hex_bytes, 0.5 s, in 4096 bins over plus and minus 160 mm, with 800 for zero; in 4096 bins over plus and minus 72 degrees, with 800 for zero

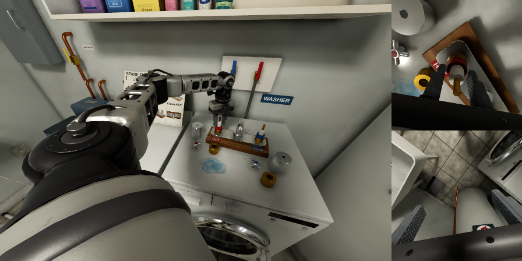R 439 54 -155, 0 100 0, -58 0 82, 110. L 118 372 541, 0 100 0, 93 0 38, 36. Base. Head 55 38. Camera 474, 0 61 79, 100 0 0

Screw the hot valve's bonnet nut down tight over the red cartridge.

8008008008008008000007F37F969180280081DAC4800800800800800
